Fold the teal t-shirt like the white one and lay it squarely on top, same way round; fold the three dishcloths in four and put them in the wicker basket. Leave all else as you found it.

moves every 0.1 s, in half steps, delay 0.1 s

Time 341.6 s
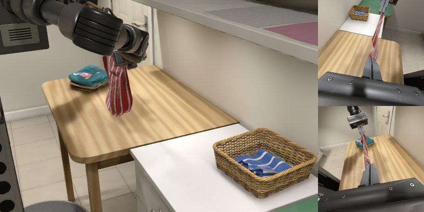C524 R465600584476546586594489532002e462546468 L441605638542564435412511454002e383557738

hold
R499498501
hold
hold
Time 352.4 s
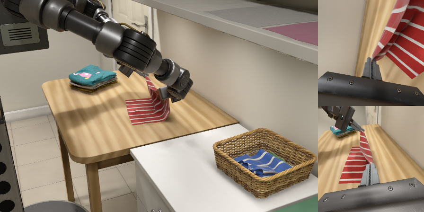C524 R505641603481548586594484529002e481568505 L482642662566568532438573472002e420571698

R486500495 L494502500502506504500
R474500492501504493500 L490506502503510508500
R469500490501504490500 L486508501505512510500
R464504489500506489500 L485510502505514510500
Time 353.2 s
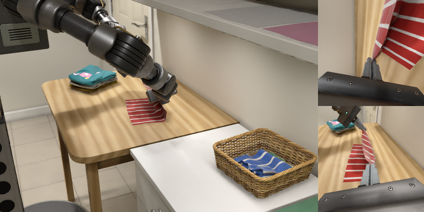C524 R495642600491549587594475524002e476568495 L478645662562574526427567484002e419568702

R463514490500498492500 L480514498501508501500
R461520491498496493500 L479516497498506496500
R463522493500494494500 L477518495496504493500
R463528493500494494500 L476516494496502493500
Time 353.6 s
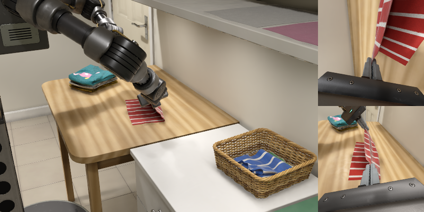C524 R488645598493550586592469525002e473570492 L474648662562575523425566490002e418568704

R464530494500494494500 L474518492497502492500
R464530494497492494500 L474520492497502492500
R467530494497492494500 L476522494496504493500
R469530495497492494500 L474526495
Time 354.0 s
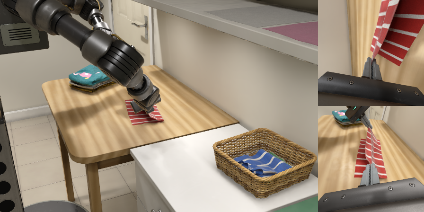C524 R481651596491551586590466529002e472573491 L469651660566572521429569489002e415569706

R470530494497494494500 L473530494e508496491
R471530493496492493500 L473534494497500500500
R474530492496492493500 L476536494
R480530495497492492500 L479538497499500501500
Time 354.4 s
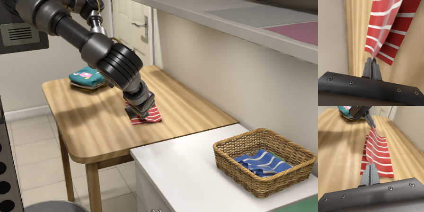C524 R474657595489553584587463534002e471575492 L464657659568571518430570488002e416568705

R483526498495494490500 L483534498500500503500
R489522498494494492500 L487528499502500504500
R493516499496496493500 L490522499
hold
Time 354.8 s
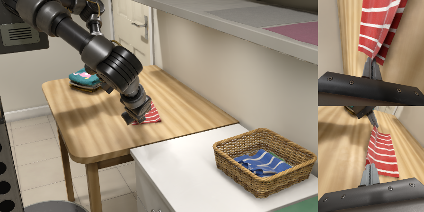C524 R471662595488556582583460540002e470577494 L461664659567572518429569488002e417571703

L499504499501500501500
hold
hold
hold
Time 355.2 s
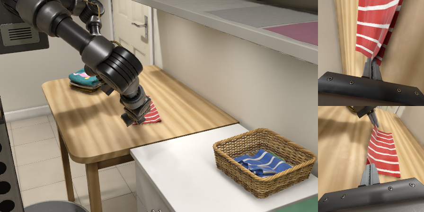C524 R471663594489557581582459541002e470578494 L460666658566573519428568489002e416572702

R500498500500500500524 L500496500500500500524
R500496500 L500490500
R500494500 L500488500
R500490497 L497486500
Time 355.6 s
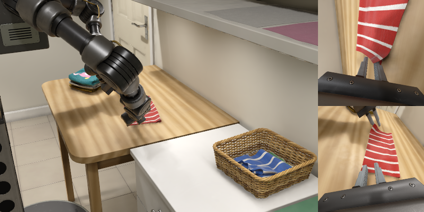C524 R471663594489557581582459541025e470578494 L460665658566573519428568489025e416572703

R502484486499502501500 L491482497499500499500
R503476473496504504500 L481476496497500494500
R505468469493508507500 L471466493494502495500
R505464472490512510500 L466458493490500496500
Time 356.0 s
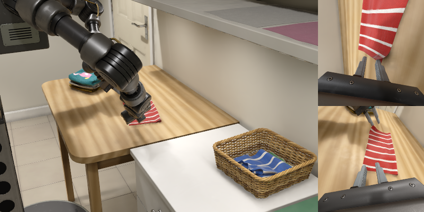C524 R471659591489559580583461540026e470575491 L458661658567572518429570488026e415572705

R504470484488516516500 L463456493482498502500e475486542
R503478497484518520500e513472498 L460458493473494508500e460494555
R506482505482520525500 L459458497466492513500e450494560
R506484508481520526500 L460460499466492513500e450490557
